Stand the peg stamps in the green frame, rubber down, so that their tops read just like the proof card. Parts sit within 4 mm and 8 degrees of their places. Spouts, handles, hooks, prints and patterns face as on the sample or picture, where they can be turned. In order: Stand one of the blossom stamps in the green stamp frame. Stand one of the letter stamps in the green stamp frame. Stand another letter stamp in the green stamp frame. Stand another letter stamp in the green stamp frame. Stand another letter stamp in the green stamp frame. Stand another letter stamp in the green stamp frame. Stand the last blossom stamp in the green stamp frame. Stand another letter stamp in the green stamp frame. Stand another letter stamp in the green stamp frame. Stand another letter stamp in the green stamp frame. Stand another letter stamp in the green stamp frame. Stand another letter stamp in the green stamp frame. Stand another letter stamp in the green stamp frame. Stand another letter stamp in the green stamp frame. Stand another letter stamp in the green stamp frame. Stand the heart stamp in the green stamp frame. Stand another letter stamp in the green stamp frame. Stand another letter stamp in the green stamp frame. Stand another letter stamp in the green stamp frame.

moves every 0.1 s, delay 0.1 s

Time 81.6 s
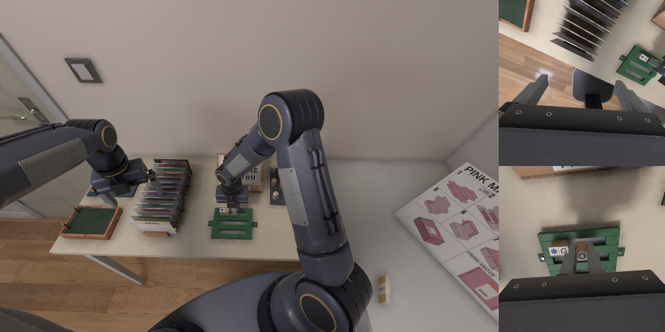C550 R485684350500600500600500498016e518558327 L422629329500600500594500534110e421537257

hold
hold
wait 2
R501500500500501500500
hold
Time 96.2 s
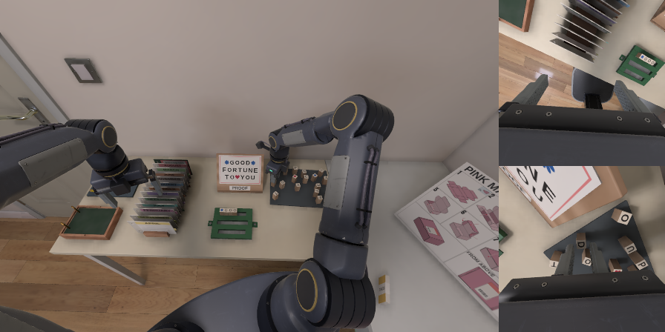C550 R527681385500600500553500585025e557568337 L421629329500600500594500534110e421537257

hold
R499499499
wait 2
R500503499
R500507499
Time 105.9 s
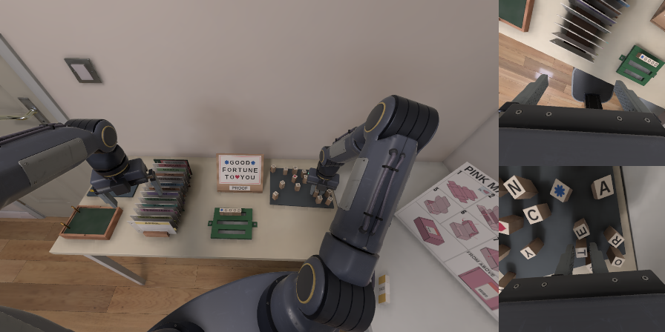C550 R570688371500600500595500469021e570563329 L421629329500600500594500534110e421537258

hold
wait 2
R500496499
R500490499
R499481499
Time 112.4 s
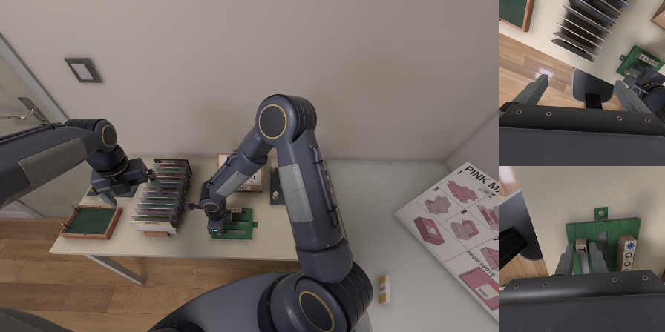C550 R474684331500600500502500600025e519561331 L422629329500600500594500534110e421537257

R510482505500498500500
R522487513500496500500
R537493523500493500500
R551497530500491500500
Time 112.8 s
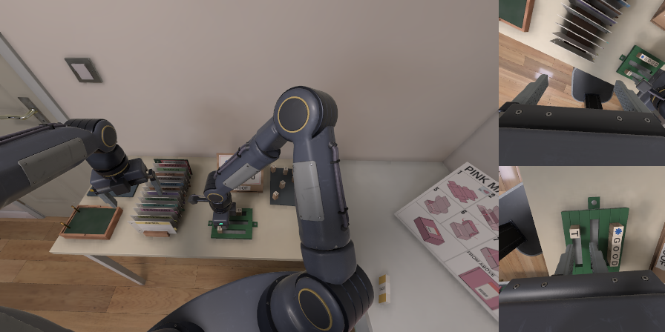C550 R483678337500600500496500600025e531558331 L422629329500600500594500534110e421537258

R557499533500490500500
R559499535500489500500
R559499536500489500500
R559499536501489500500
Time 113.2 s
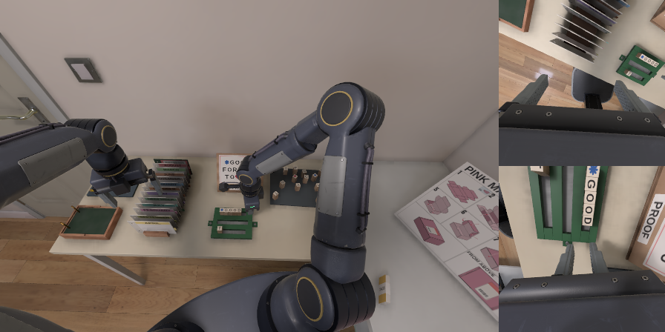C550 R507678352500600499481500598025e551558331 L421628329500600500594500534110e421537257

R557500535501489500500
R559500536500488499500
R558500535500488499500e538512496
R558500535501489500500
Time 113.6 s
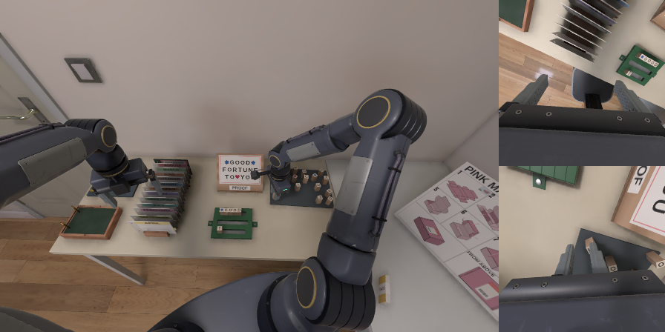C550 R532678368500600500465500594025e568562329 L421629329500600500594500534110e421537257

R558500534501489500500
R559501535500489500500
R559502536500488500500
R553503532501489500500
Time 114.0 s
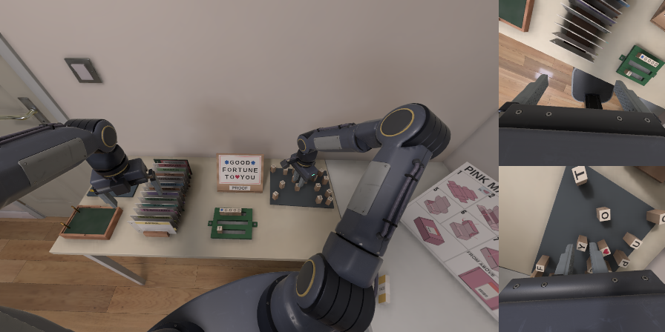C550 R557679383499600499450500587025e580570328 L421629329500600500594500534110e421537257

R547503528501491499500
R537502522501493499500
R520501512500496500500
R508500505500498500500
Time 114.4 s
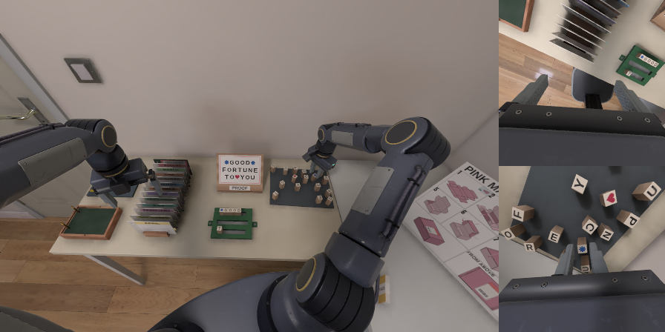C550 R572681392499600499442500581025e585577329 L421629329500600500594500534110e421537257

hold
hold
hold
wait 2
R498499499
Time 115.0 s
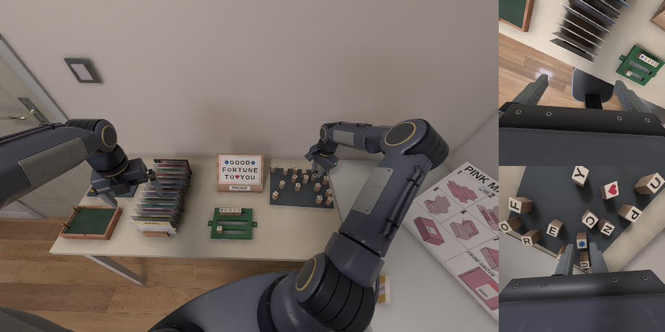C550 R573681393500600500441500581025e586577330 L421629329500600500594500534110e421537257

hold
hold
R499499498
hold
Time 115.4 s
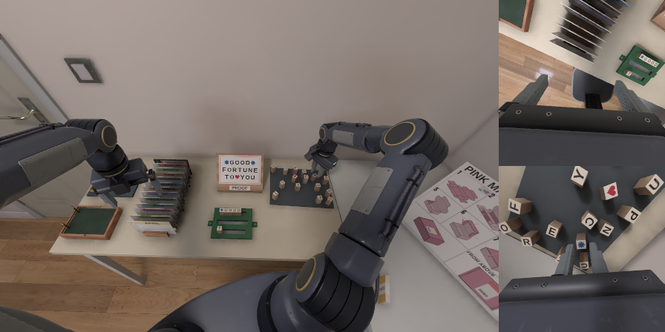C550 R573681393500600500441500581025e585577330 L421629329500600500594500534110e421537257

hold
R500502499
R500507499
R500511499
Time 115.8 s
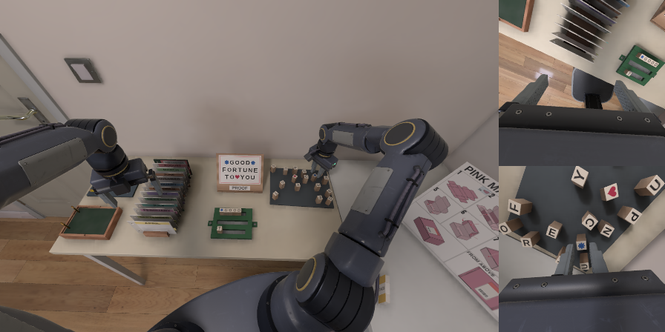C550 R573682393500600500441500581025e586578330 L421629329500600500594500534110e421537257

R499513499
R499511499
R500507499
R500503499
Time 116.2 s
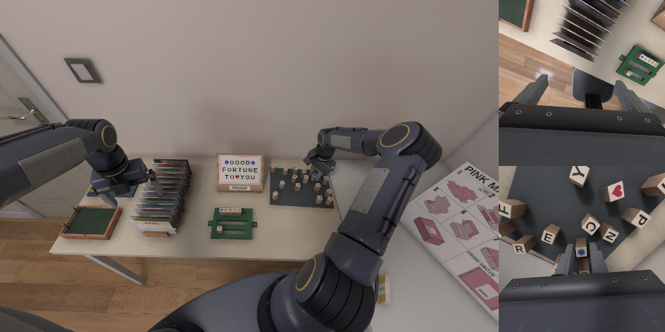C550 R573687393500600500441500581025e586581332 L421629329500600500594500534110e421537257

hold
hold
R500499499501500500475
hold
hold
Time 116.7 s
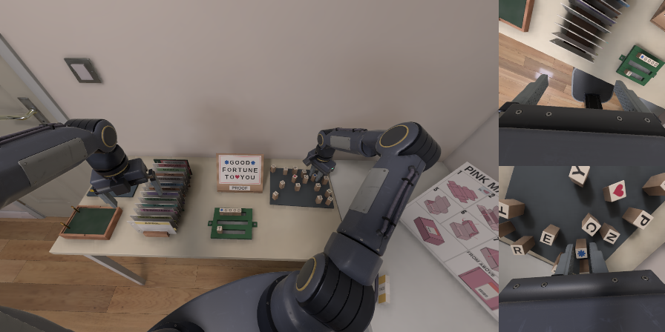C550 R573688393500600500441500581025e586581332 L421629329500600500594500534110e421537257

hold
hold
hold
R499498499
R499493499
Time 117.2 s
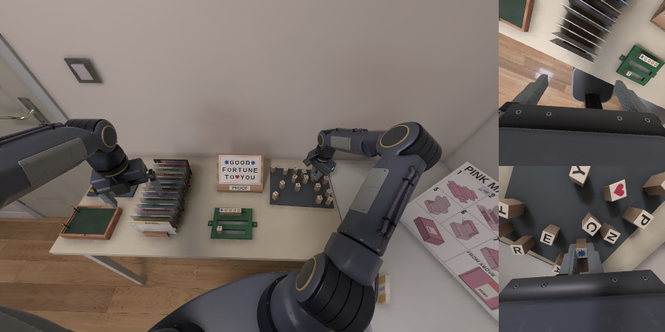C550 R573688393500600500441499581016e586581332 L421629329500600500594500534110e421537257

R499486499
R499476499
R498469498
R492469495500502500500
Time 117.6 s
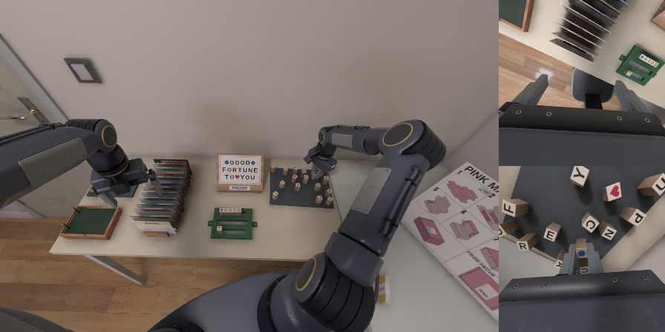C550 R573681393500600501441499581016e585576329 L421629329500600500594500534110e421537257

R484472490499504500500
R470482482499507500500e491481492
R457491476500510500500e487481494
R449497471500512500500e483482497
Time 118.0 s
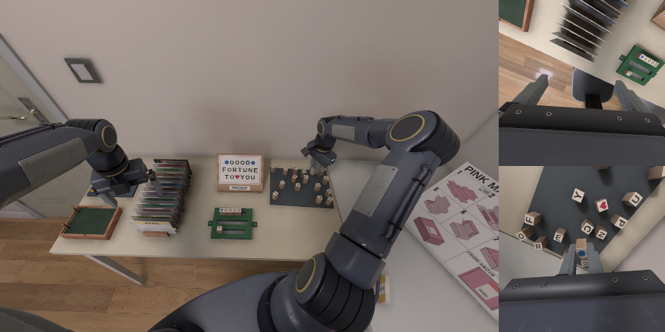C550 R563671388500600500448500585016e581567325 L421629329500600500594500534110e421537257

R447498469500513500500
R447499469500513500500
R446499469500513500500
R446499469500513500500
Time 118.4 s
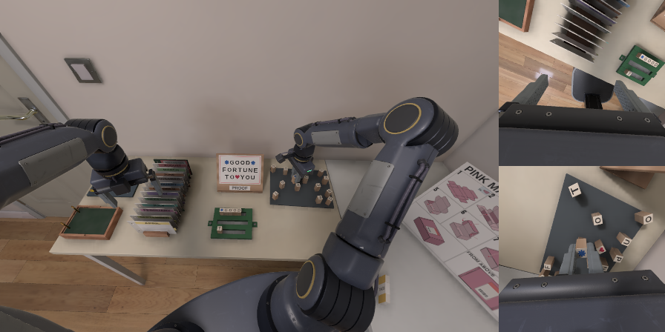C550 R541671375500600500465500594016e571560325 L421629329500600500594500534110e421537258

R447499470500513500500
R446499469499513500500
R447500469499513500500
R446502469500514501500
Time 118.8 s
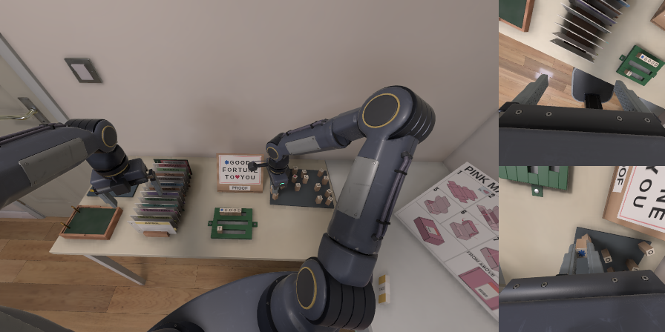C550 R518671362500600500483500599016e559556327 L421629329500600500594500534110e421537258

R449505471500513501500e467501509
R458512476500510500500e469506512
R470518482500508500500
R483522489
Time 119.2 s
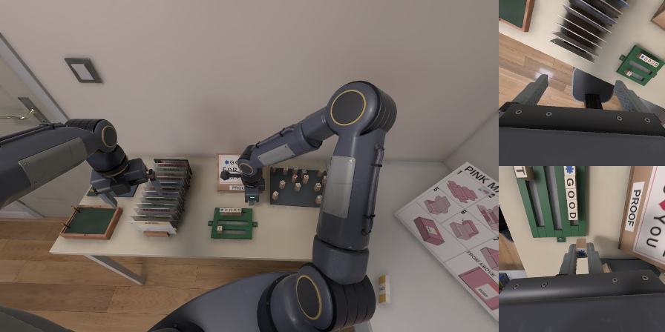C550 R498675351500600500499500600016e545558332 L422629329500600500594500534110e421537258

R493522495
R499518498
R500511499
R501505500
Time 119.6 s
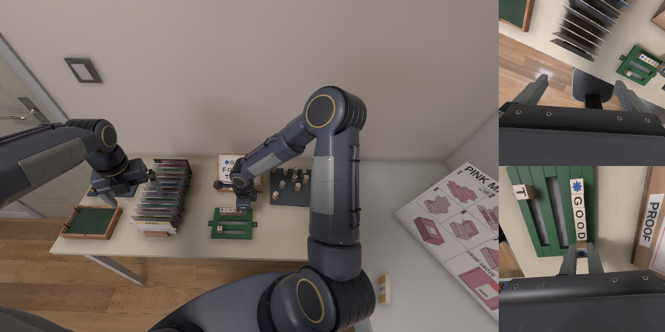C550 R495683349500600500502500600016e540562335 L422629329500600500594500534110e421537257

hold
hold
R500499499500501500500
hold
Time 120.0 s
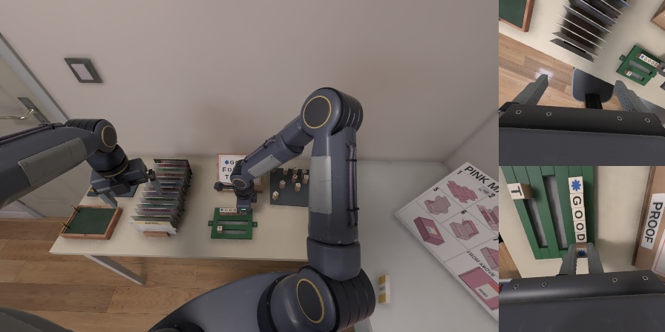C550 R495684349500600500502500600016e540562335 L422629329500600500594500534110e421537257

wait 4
R501500500
hold
hold
hold
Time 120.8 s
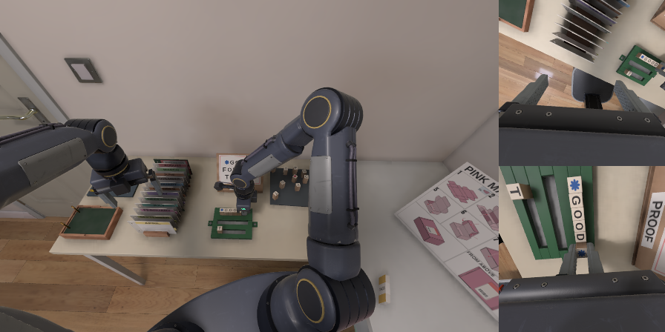C550 R496684350500600500503500600016e540563335 L422629329500600500594500534110e421537257

R500500499
R499502499
R499503499
R500504499
R500504499
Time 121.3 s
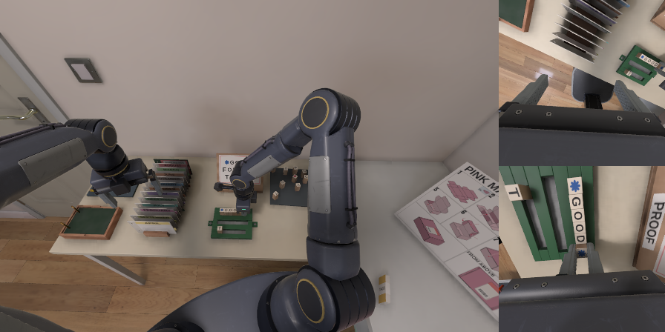C550 R495686349500600500503500600016e539563336 L422629329500600500594500534110e421537257

R500504499
R500504500
R501504500
R501503499
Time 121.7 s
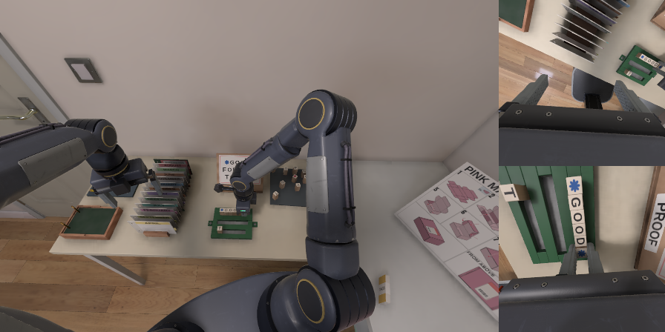C550 R495688350500600500503500600016e538565337 L422629329500600500594500534110e421537257

R500502499
R500500499
hold
hold
R500500499500500500510
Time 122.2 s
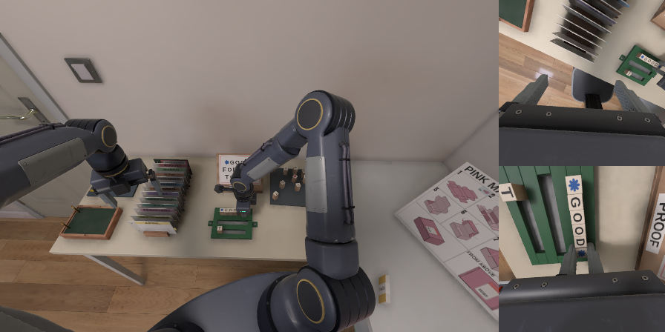C550 R495688350500600500503500600016e538565337 L422629329500600500594500534110e421537257

R500500499500500500509
hold
hold
R500497499
R501493499
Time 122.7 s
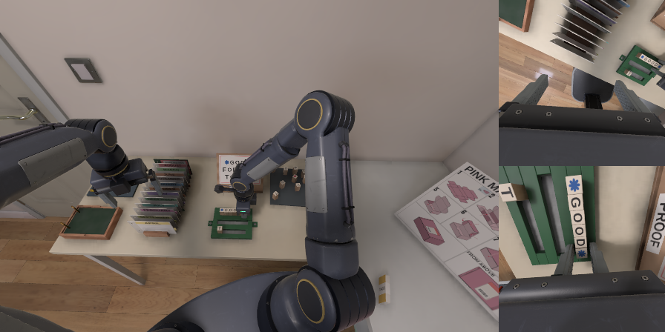C550 R495688349500600500503500600025e538565337 L422629329500600500594500534110e421537257

R501489499
R500484499
R504482501500502500500
R511482503500505500500
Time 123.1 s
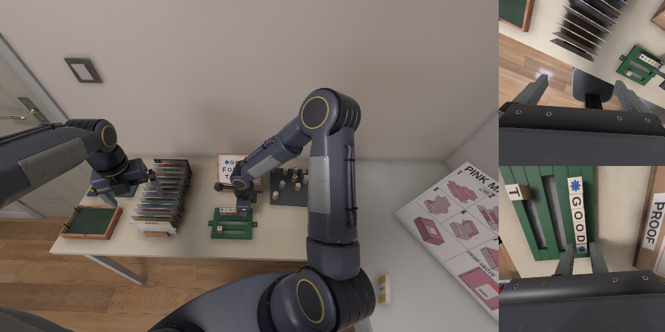C550 R495683349500600500503500600025e541561334 L422629329500600500594500534110e421537257

R524486508500512500500
R539492514500520500500
R551497518500527500500
R558499520500531500500
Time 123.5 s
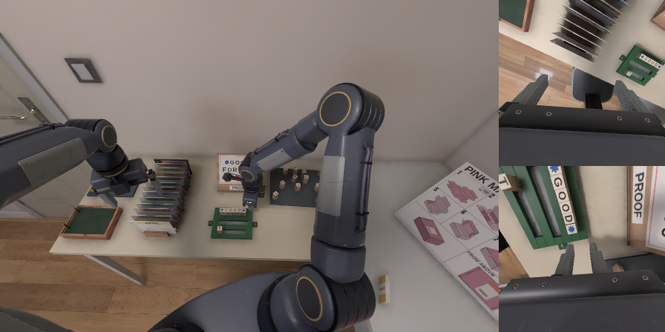C550 R508678354500600500525500597025e551557330 L422629329500600500594500534110e421537258

R560499521500532500500
R561499522500532500500
R562500522500533499500
R562500522500533499500
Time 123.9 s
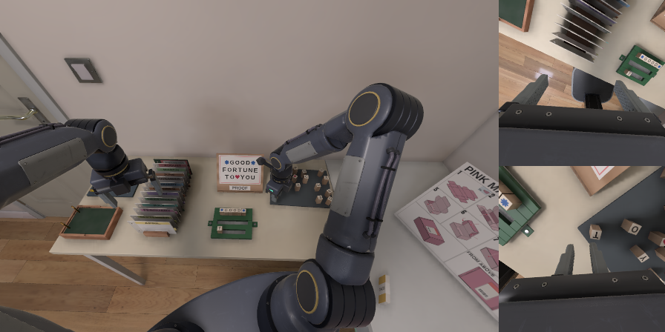C550 R534678364500600500567500574025e562557326 L421629329500600500594500534110e421537258

R560501522501532500500e524507497
R560502521501532500500e523510499
R558503520500530500500
R550503518500526500500
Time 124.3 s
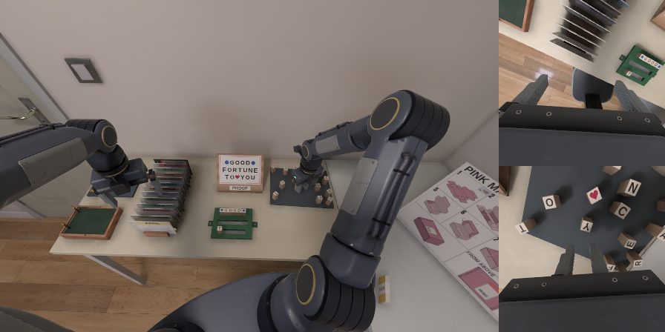C550 R559679373500600500594500534025e572560325 L421629329500600500594500534110e421537258

R538502513500520499500
R521502507500512499500
R510501503
R502499500501501500500
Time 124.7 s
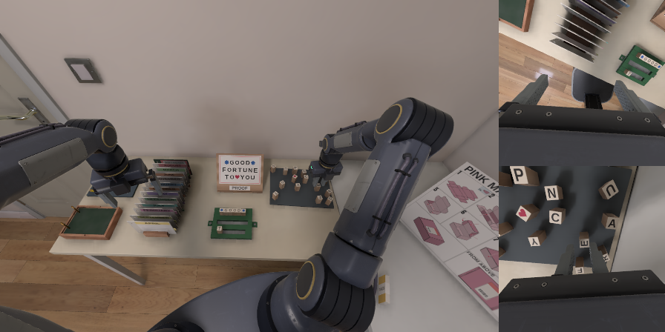C550 R573681379500600499600500510025e575564326 L421629329500600500594500534110e421537257

hold
R499499499
hold
hold
hold
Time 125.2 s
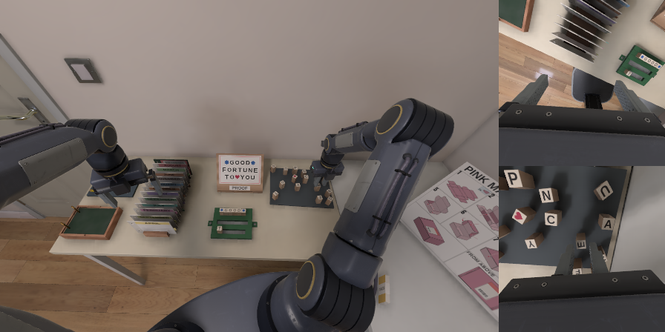C550 R574681379500600500600500510025e575563326 L421629329500600500594500534110e421537258

R499499499
hold
R499499499
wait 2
R499502499500501500500
R499507499
R500511499
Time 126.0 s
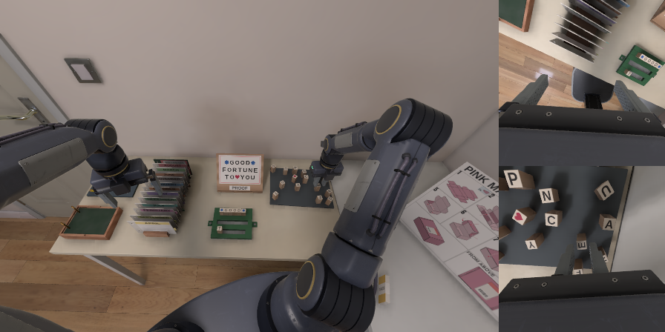C550 R573682379500600500600500509025e575564327 L421629329500600500594500534110e421537258

R500513499
R500511499
R500508499
R500504499
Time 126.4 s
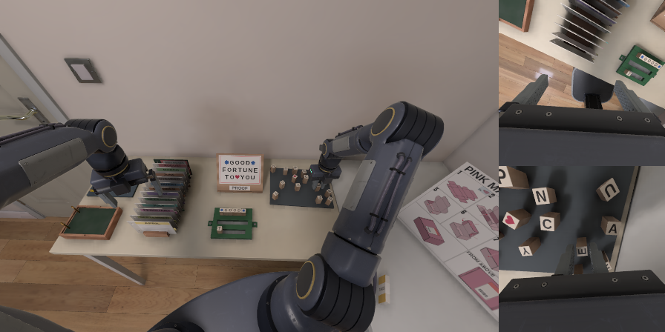C550 R573687379500600500600500509025e575567330 L421629329500600500594500534110e421537257

hold
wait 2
R500498499500500500475
hold
hold
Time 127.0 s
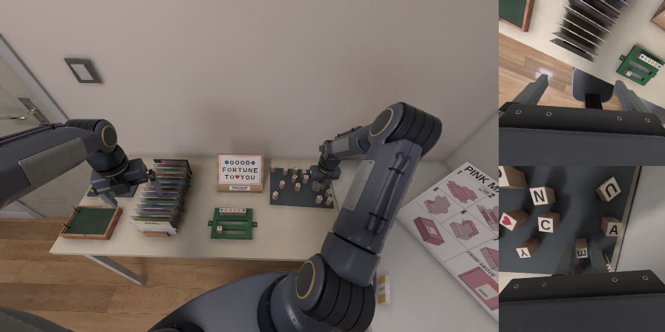C550 R573688379500600500600500509025e575568330 L421629329500600500594500534110e421537257

hold
hold
hold
R499496499
R499490499
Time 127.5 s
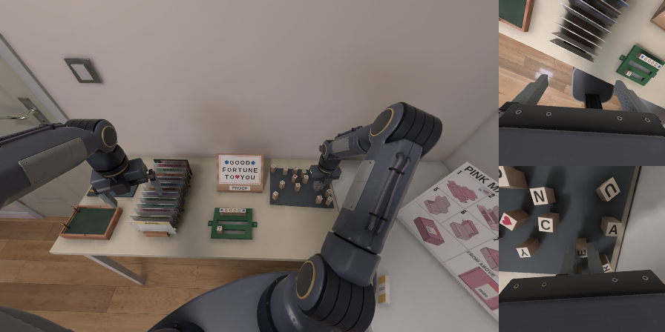C550 R573688379500600500600500509016e575567330 L421629329500600500594500534110e421537257

R499481499
R499473498
R495470497500503500500
R488470494500507500500
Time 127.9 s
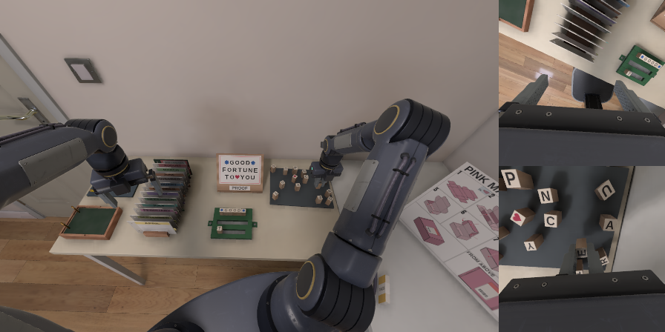C550 R573679378500600500600500508016e574561325 L421629329500600500594500534110e421537257

R477477488500514500500
R463487481500522500500
R452494476500529500500
R447498473499532500500
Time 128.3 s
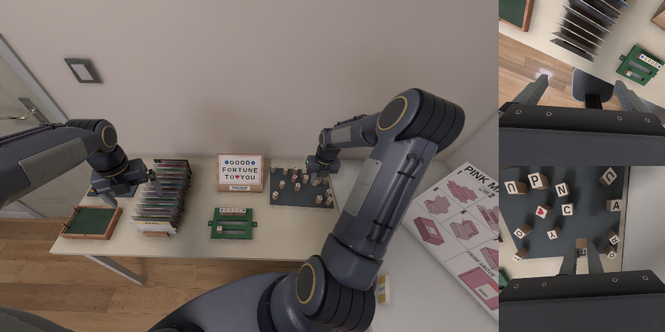C550 R561671373500600500599500483016e566553320 L421629329500600500594500534110e421537258

R445499472499534500500
R445499472500534500500
R447499472500534500500e469490496
R447499472500534500500e467492496
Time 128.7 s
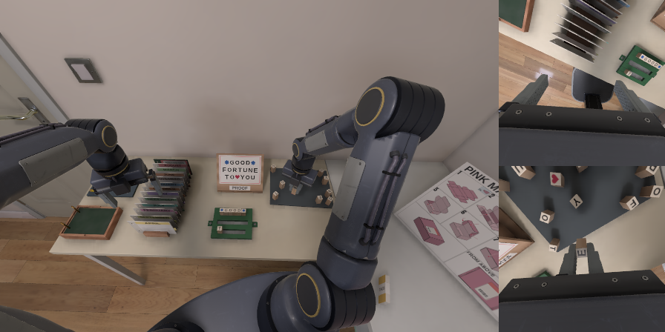C550 R538671361500600500579500438016e552548319 L421629329500600500594500534110e421537258

R446500473500534500500
R445499473500534500500
R446500473500533501500
R447503473500533501500
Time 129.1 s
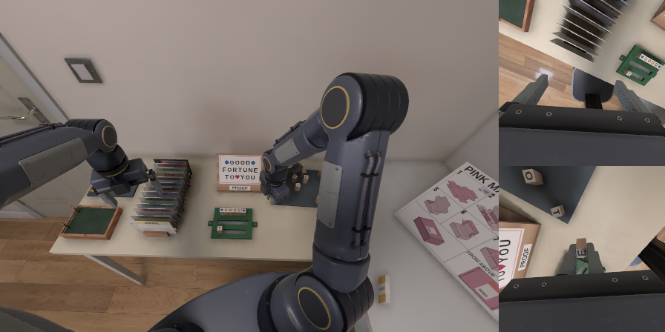C550 R515671350501600500540499408016e534545316 L422629329500600500594500534110e421537258

R453509476500529500500
R463515481500523500500
R475521487500516500500
R488523494500508501500
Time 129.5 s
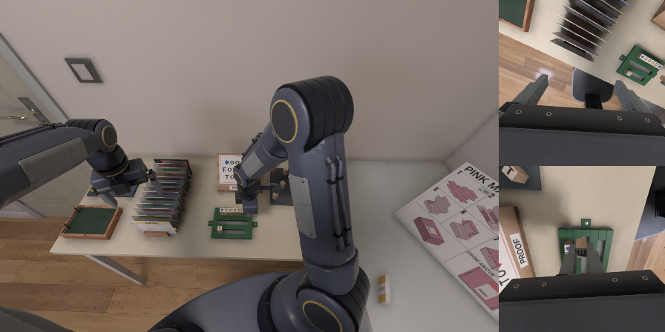C550 R497676341501600500502500400016e516548314 L422629329500600500594500534110e421537258

R496521498
R500515499
R501508499
hold
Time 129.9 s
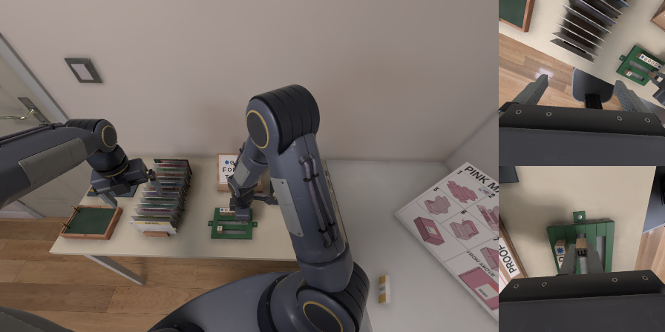C550 R495684340500600499498499400016e512552318 L422629329500600500594500534110e421537258

hold
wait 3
R501500500
hold
hold
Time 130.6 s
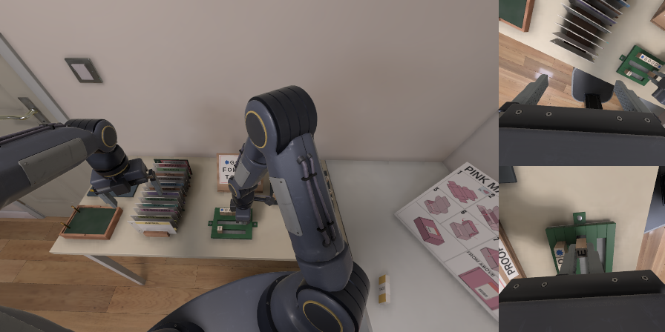C550 R495684340500600499498499400016e512552319 L422629329500600500594500534110e421537258

R501499499
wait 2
R501501499
R502503499
R502505499
R501505500
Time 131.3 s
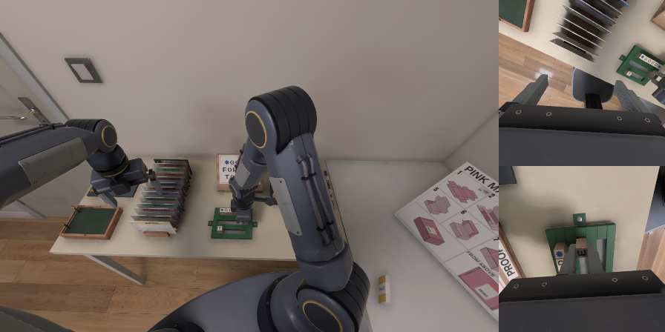C550 R496685340500600499498499400016e512553319 L422629329500600500594500534110e421537258

R501504500
R501503499
R501504499
R502504499
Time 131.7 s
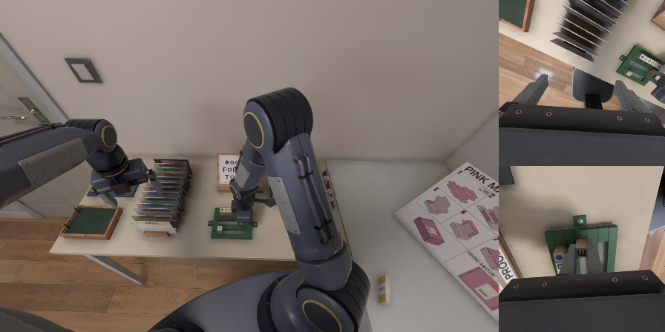C550 R496687340500600499498499400016e511555321 L422629329500600500594500534110e421537258

R502503499
R501501499
hold
hold
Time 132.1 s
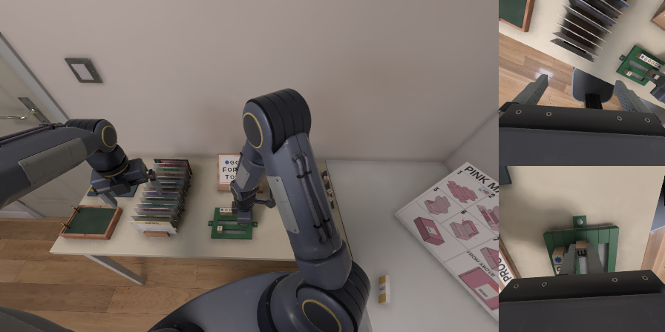C550 R496688340500600500498500400016e511555321 L422629329500600500594500534110e421537258

R501500499500500500510
R501500499500500500509
hold
hold
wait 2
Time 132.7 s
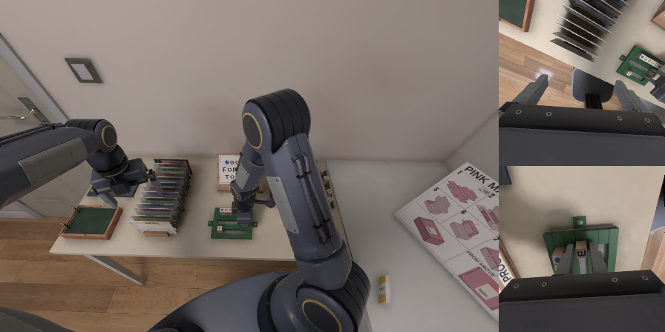C550 R496688340500600499498499400025e511555321 L422629329500600500594500534110e421537258

R501497499
R501494499
R500489500
R500483500
